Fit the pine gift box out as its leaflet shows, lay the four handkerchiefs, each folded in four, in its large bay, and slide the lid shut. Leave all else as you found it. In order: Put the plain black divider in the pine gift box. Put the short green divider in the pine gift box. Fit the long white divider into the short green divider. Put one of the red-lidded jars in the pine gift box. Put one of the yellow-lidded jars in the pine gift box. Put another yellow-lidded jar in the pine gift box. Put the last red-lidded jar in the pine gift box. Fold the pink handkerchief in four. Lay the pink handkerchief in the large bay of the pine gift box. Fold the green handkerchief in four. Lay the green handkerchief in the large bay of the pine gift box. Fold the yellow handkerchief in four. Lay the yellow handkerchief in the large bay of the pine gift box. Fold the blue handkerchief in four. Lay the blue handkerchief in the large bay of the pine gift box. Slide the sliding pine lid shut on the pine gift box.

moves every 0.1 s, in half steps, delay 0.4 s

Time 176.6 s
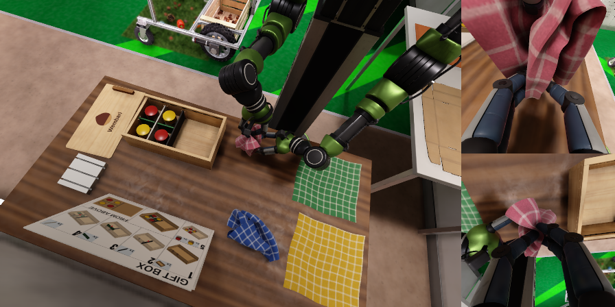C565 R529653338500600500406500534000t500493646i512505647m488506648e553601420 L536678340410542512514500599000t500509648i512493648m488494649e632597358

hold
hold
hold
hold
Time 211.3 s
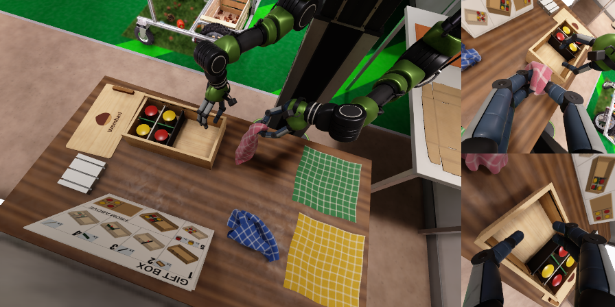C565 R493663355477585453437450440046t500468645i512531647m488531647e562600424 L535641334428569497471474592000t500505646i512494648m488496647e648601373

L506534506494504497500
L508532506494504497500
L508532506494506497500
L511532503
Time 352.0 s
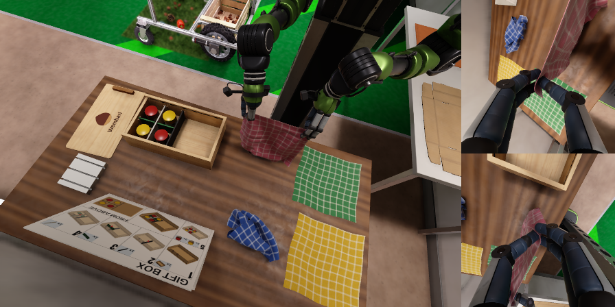C565 R525645351501600503488497599000t500495645i512503646m488503647e565597441 L574646333476582448507555583000t500506646i512497648m488498647e664601382

R491528473497502500500 L491526473503502497500
R489528471497502500500 L491526470504502496500
R489526471496502501500 L489526471
R489526471 L491526470503502497500
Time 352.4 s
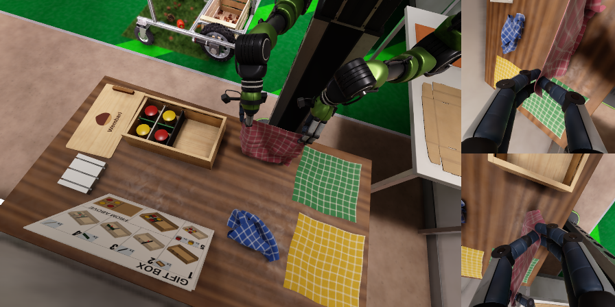C565 R524650348501600503489497599000t500495645i512503646m488503647e563597439 L573650330476583450508553584000t500506646i512497648m488498647e661601381

R491526473499504501500 L491524473503502497500
R492524472499504501500 L492524472503502497500
R492524472 L489524471503502497500
R492524472496502501500 L489526471503502497500
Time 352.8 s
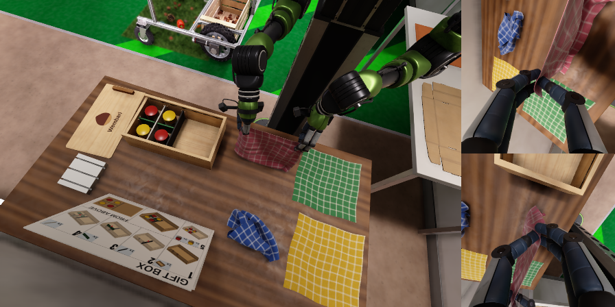C565 R522655343501600502490498600000t500495645i512503646m488503647e561599435 L571655325478585452510551585000t500506646i512497648m488498647e657601379

R489524471 L491524470503502497500
R489524471496502501500 L491522470
R489522469496502501500 L491522470503502497500
R491520470494502503500 L489520469
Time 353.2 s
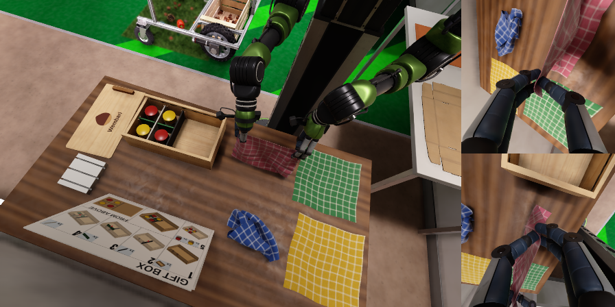C565 R520659338500600502492498600000t500495645i512503646m488503647e558600431 L569659320478586454511549586000t500506646i512497648m488498647e652601377

R489520469494502503500 L489522469503502497500
R489520469494502503500 L489520469503500497500
R489522469496502501500 L489520469503502497500
R489520469496502501500 L489520469504502499500
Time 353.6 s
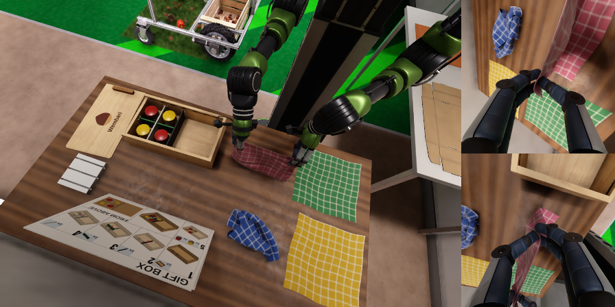C565 R518663332500600500493500600000t500495645i512503646m488503647e556600427 L567663315479587455513548587000t500506646i512497648m488498647e648601373

R489520469496502501500 L489520469
R491520470494502503500 L491520467503502497500
R491520470494502503500 L491520467
R492518472 L491518470503502497500
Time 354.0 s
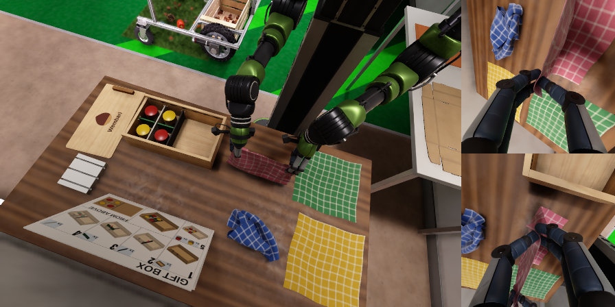C565 R516667327498600497494503600000t500495645i512504646m488503647e554601423 L565667310480588457514546588000t500506646i512497648m488498647e643600369

R492516474496502501500 L492516474
R493512481 L493512481
R497508489 L496508487501500499500
R499502493497500500500
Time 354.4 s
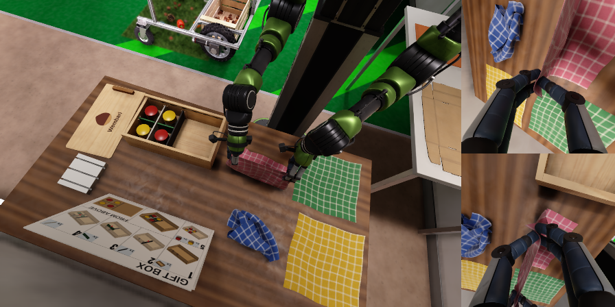C565 R514671321497600494495506600000t500495645i512504646m488503647e552601419 L563671304481589459516544588000t500506646i512497648m488498647e638599365

hold
hold
hold
hold
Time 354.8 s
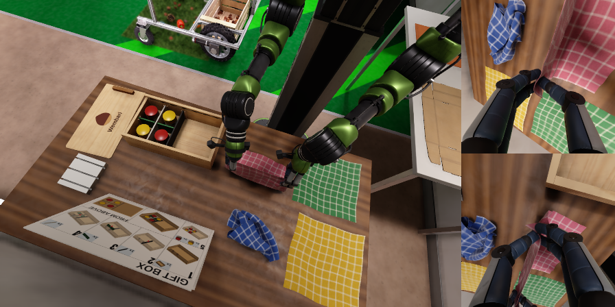C565 R513673318497600493496507600000t500495645i512504646m488503647e551601416 L562673300481590460517543589000t500506646i512497648m488498647e634598361

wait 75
R503500506 L503500503
R504502510 L503502506
R507504516499502501500 L505506511
R511506523496502501500 L507508516500502500500
R515510530494504503500 L508510520
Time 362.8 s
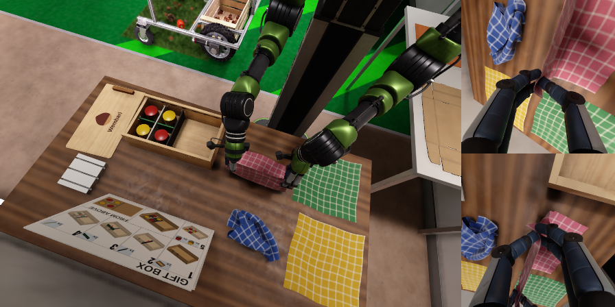C565 R513673317497600492496508600000t500495645i512504646m488503647e550601416 L562673300482590460517542589000t500506646i512497648m488498647e634598361

R516512537494504503500 L508510523501504499500
R516512537494504503500 L509512524
R516514537493502501500 L511514526
R516516537493502501500 L511516526500502497500
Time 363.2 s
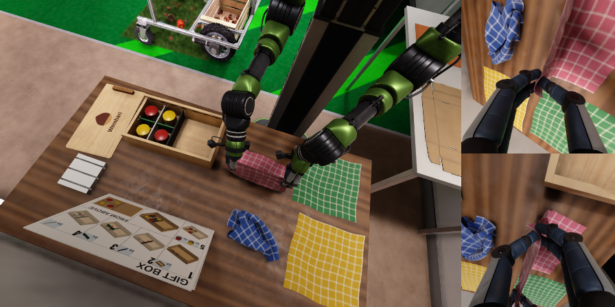C565 R514674319497600491496509600000t500495645i512504646m488503647e551601418 L562674301482590461517542589000t500506646i512497648m488498647e634598361

R516516537493504501500 L511516526
R516520537494504503500 L508518526500504497500
R513520534494504503500 L509522527
R515524533496504501500 L509524527501506499500
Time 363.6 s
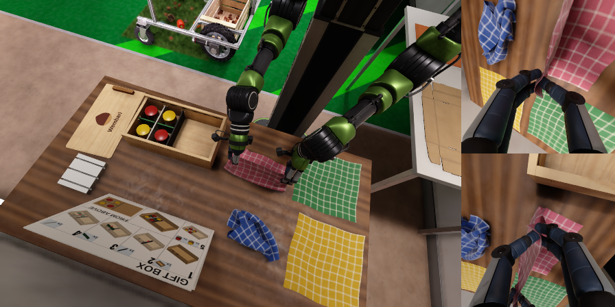C565 R516676325495599488498512599000t500495645i512504646m488503647e555601424 L563676305482590461519542589000t500506646i512497648m488498647e636598363

R515524533496504501500 L512524527500506497500
R515526533497504500500 L511524526500506497500
R513526531496504501500 L511524526
R515526533496504501500 L508526526500504497500
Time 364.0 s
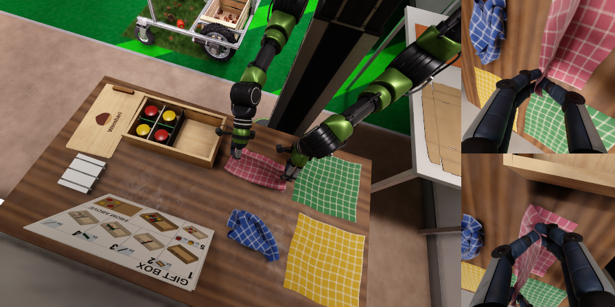C565 R518680330494599484500516599000t500495645i512504646m488503647e557600430 L565680309483591462521541589000t500506646i512497648m488498647e637599365

R513526531496504501500 L511526526500506497500
R513524529496504501500 L509526524
R512524527497504500500 L509524521499506499500
R512522524497504500500 L508522520499506499500
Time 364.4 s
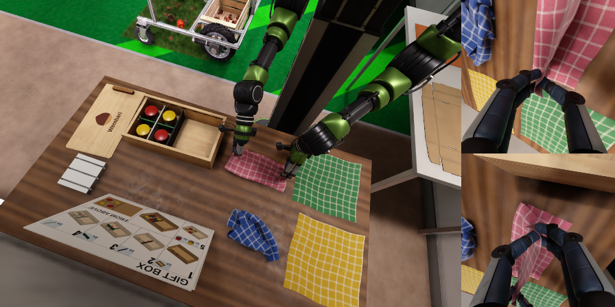C565 R521684335494598483502518598000t500495645i512504646m488503647e559599434 L566684313483591462524541588000t500506646i512497648m488498647e638599366

R511522523497504500500 L507522519499506499500
R509522521497504500500 L507522519500506497500
R509522521497504500500 L507522519500506497500
R509522519497504500500 L507520519499506499500
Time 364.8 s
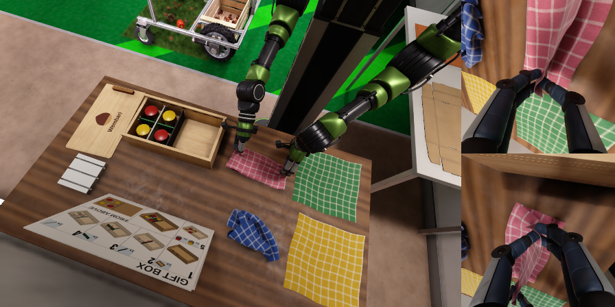C565 R523688340493598480504520598000t500495645i512504646m488503647e561598438 L567688317483591463527541587000t500506646i512497648m488498647e639600368

R509520519496504501500 L507520519499506499500
R508520517 L507520516499506499500
R508516517497504500500 L507516513
R507512513 L505512511499504499500
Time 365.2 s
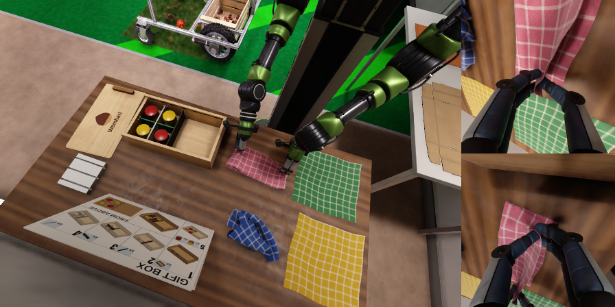C565 R524692343492598479507521597000t500495645i512504646m488503647e562597439 L568692320483591463531541586000t500506646i512497648m488498647e639600368

R504508510 L504508507
R503504506
hold
hold
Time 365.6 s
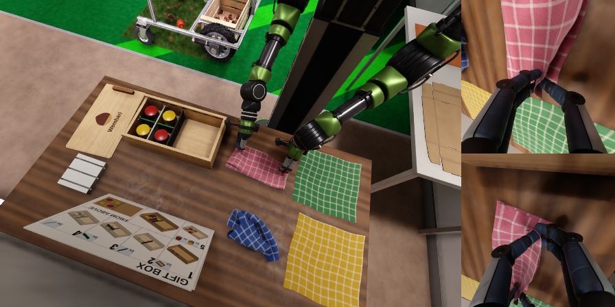C565 R525695346492597478509523597000t500495645i512504646m488503647e562597440 L569696322483591463534541585000t500506646i512497648m488498647e639600369

hold
hold
Rt500511494i500492496m500492495 L500500503t500487493i500511494m500510495
Rt500497498i500505499m500505498 L501500504t500501497i500497497m500496498
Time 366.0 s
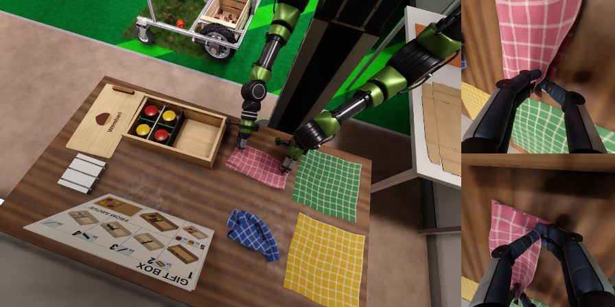C565 R526697347492597478509523597000t500495645i512504646m488503647e562597441 L570697323483591463535541584000t500506646i512497648m488498647e639600369

Rt500481501i500519501m500518500 Lt500517500i500481499m500480500
R503500503t500476501i500523500m500523500 Lt500523501i500481499m500480500
Rt500478502i500521501m500521501 L501498504501500499500t500522501i500477500m500476500
R503498506t500489500i500511500m500512500 L503498506t500511500i500487500m500486500
Rm500505500 L503498506m500493500
L504498507t500502500
R501496504499498501500
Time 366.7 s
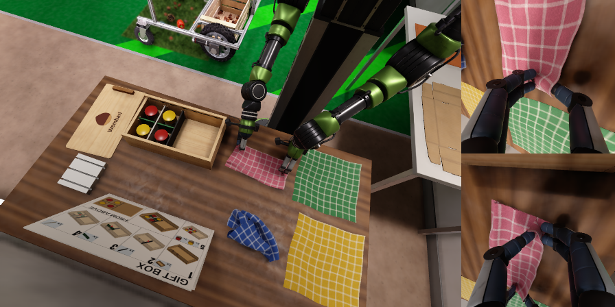C565 R526697347492597478509523597018t500481645i512517647m488516646e562597441 L570697323483591463535541584017t500519645i512485646m488485647e639600369

R501496507 L506496506t500502500
R501492507500498500500t500501500 L506492506501498501500t500502501
R500486506503496500500 L506486506501496501500t500501500
R500476503506490500500 L506476506504492502500t500499500
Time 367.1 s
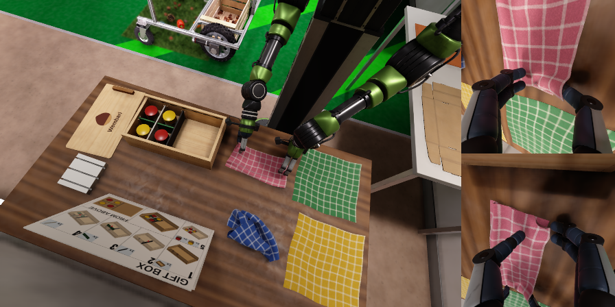C565 R526697348492597478509523597040t500470645i512528647m488528646e562597441 L570697324483592463535540584039t500528645i512472646m488472646e639600369

R499468501510484499500 L506468506508486503500
R496460501513480499500 L506462506511482503500
R496458501514478500500 L506458503513480502500
R496458501514478500500 L506458503513480502500
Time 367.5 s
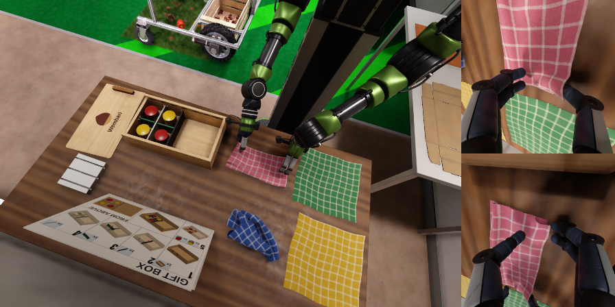C565 R526696349492597477508523597040t500471645i512528647m488528646e563597442 L570696325483592464534540585041t500530646i512472646m488472646e641600370

R496458501514478500500 L506458503511482503500
R496464501511482500500 L506466503508484503500
R496472501508486500500 L503472503507488502500
R499482501
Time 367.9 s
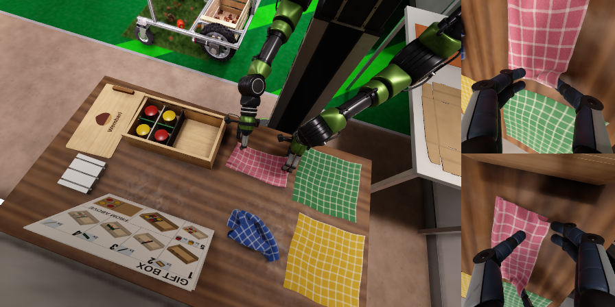C565 R525690349494598483498517598040t500471645i512528647m488528646e565596442 L571690326485593467526536590040t500529645i512472646m488472646e643600371

L501490501503496500500
R501496501501498499500
hold
hold
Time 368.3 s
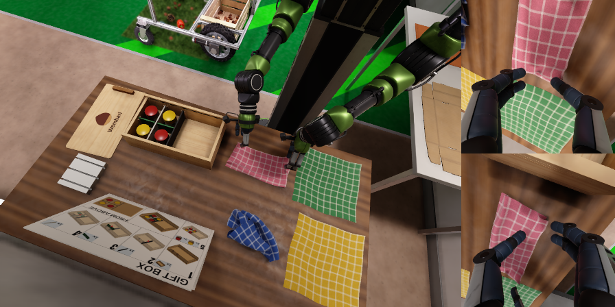C565 R525684349495599489487510599040t500471645i512528647m488528646e565597441 L572684326487595471517531594040t500529645i512472646m488472646e645601372

hold
R501500499500498500500t500495500i500505500m500505500 L500500503500498500500t500505500i500495500m500495500
R502500493503494500500 L500500503501494501500
R503500486504488499500 L497500506501486504500
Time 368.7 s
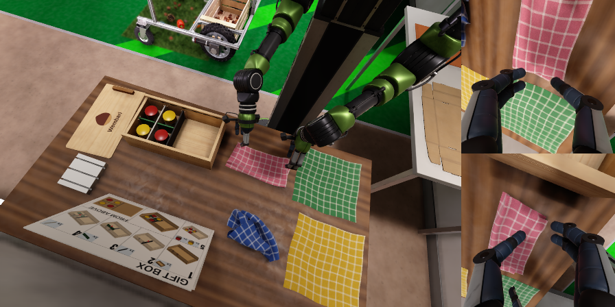C565 R524683349496599490485509598040t500471645i512528647m488528646e565597440 L572683326487595472515529594040t500529645i512472646m488472646e645601371

R503498477506482497500 L494500506503478506500
R504498469507476496500 L494500508506472506500
R505498462510472496500 L491498508507466507500
R505498459511470495500 L493498510507464507500
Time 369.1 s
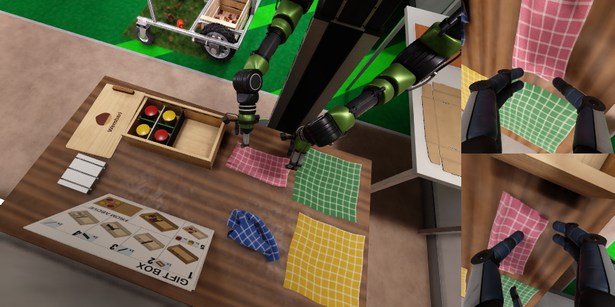C565 R524683348497600491483509598047t500467645i512532647m488532646e565597440 L572683326488595472513529595047t500533645i512468646m488469646e645601371

R505498459511468495500 L493500510505462509500
R505498459511468495500 L491500511505462509500
R505498459510466496500 L491500511507462510500
R505498459511466495500 L491500511507462510500
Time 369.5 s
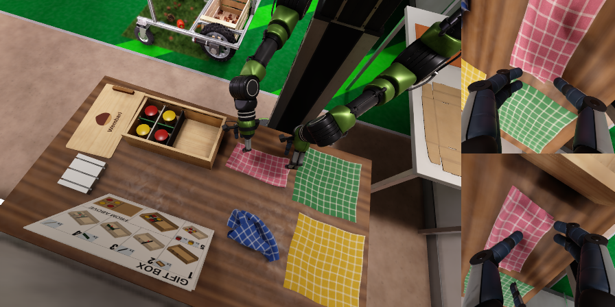C565 R525683343499600495470505595049t500466645i512533647m488533646e561599434 L570683327489596473497527596049t500534645i512467646m488467646e645601372

R505498459511466495500 L491500511508462509500
R507498458511468495500 L490500510507462507500
R508498459511468495500 L490502510507462507500
R511500462510468496500 L490502510505460509500
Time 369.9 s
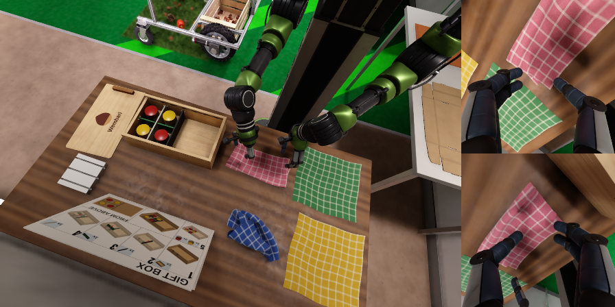C565 R526683336502600502453500588049t500466645i512533647m488533646e555601425 L569683329490596474474522594049t500534645i512467646m488467646e647601373

R514502465510468496500 L487502510505460509500
R518506469510468496500 L481504512503462509500
R522508474507470496500 L474506514500462508500
R526510478507472496500 L469510513500462508500
